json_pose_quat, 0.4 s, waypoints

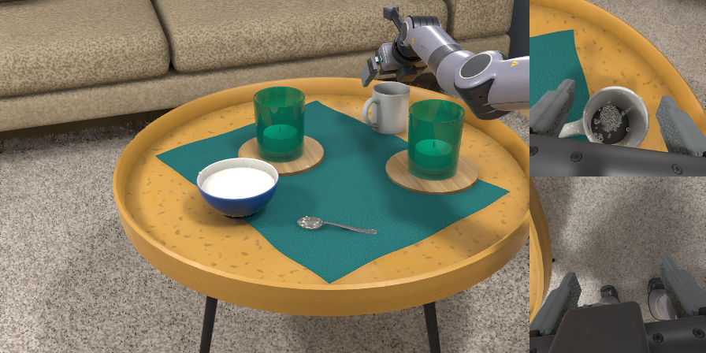R 454 7 570, 0 0 -100, 0 -100 0, 94. L 738 342 538, 71 -2 -70, -3 -100 0, 94. Camera -607 935 1135, 84 -19 -50, -25 -97 -4
{"right": {"position": [0.454, 0.007, 0.570], "rotation": [0.000, 1.000, -0.001, 0.000], "gripper": 0.094}, "left": {"position": [0.738, 0.342, 0.538], "rotation": [0.004, 0.922, -0.014, 0.387], "gripper": 0.094}}

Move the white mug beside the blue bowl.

{"left": {"position": [0.739, 0.342, 0.534], "rotation": [0.004, 0.921, -0.012, 0.388]}}
